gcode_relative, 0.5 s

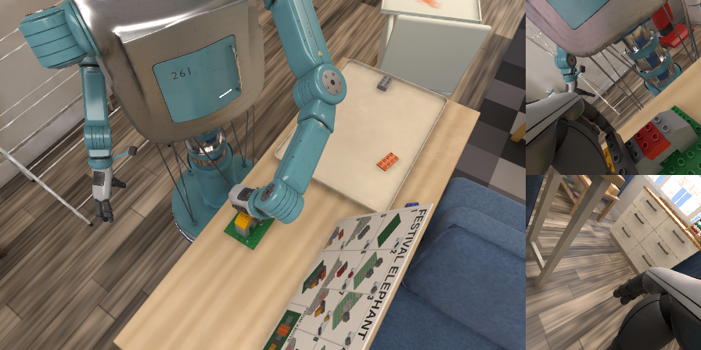R 90 -346 695, 0 0 -100, 77 -64 0, 96, tips 15 -12 123, 21 106 124, 4 106 125. L 400 -36 860, -1 1 -100, 90 44 0, 42, tips 14 -6 124, 14 -82 125, 6 -45 63. Base. Camera 754 -171 1658, -46 24 -86, 50 87 -3

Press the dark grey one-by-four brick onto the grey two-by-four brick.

T2 G91 G1 X0.4 Y0.0 Z24.8 A0.0 B0.0 C0.0 S54.1
T2 M100 (thumb) 0.8 7.1 -0.1
T2 M100 (index) -0.1 -10.5 0.0
T2 M100 (middle) 0.0 0.1 6.1
